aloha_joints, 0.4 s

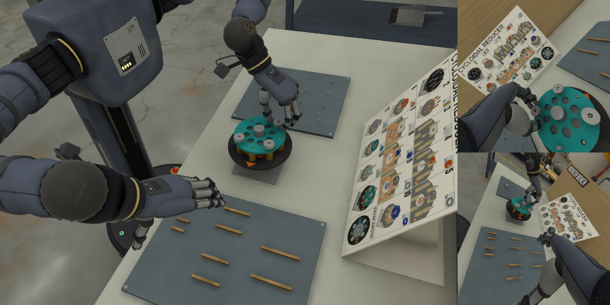R joints 112 65 -102 79 128 -79 -56, 540 -359 192, 0 0 -100, 34 94 0, 96, tips 15 -26 115, 21 119 115, 4 121 117, -12 121 113, -28 117 92. L joints 108 22 -104 104 67 -72 85, 552 15 115, 0 -1 -100, -100 7 0, 26, tips 15 -26 125, 24 -67 126, 6 -67 125, -10 -41 64, -21 -40 58. Torso joints 641. Base. Camera 830 -571 707, -41 55 -73, 85 51 -9
[1.884, 0.392, -1.823, 1.823, 1.167, -1.250, 1.478, 0.27, 0.015, -0.026, 0.125, 0.024, -0.067, 0.126, 0.006, -0.067, 0.125, -0.010, -0.041, 0.064, -0.021, -0.040, 0.058, 1.963, 1.133, -1.775, 1.377, 2.238, -1.383, -0.985, 1.00, 0.015, -0.026, 0.115, 0.021, 0.119, 0.115, 0.004, 0.121, 0.117, -0.012, 0.121, 0.113, -0.028, 0.117, 0.092, 0.641, 0.000, 0.000, 0.000]

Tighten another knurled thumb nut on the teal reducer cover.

[1.876, 0.147, -1.819, 1.591, 1.319, -1.701, 2.102, 0.16, 0.015, -0.032, 0.125, 0.024, -0.061, 0.126, 0.006, -0.062, 0.125, -0.010, -0.041, 0.066, -0.021, -0.039, 0.060, 1.965, 1.132, -1.775, 1.379, 2.237, -1.384, -0.982, 1.00, 0.015, -0.026, 0.115, 0.021, 0.119, 0.115, 0.004, 0.120, 0.117, -0.012, 0.121, 0.113, -0.028, 0.117, 0.092, 0.640, 0.000, 0.000, 0.000]
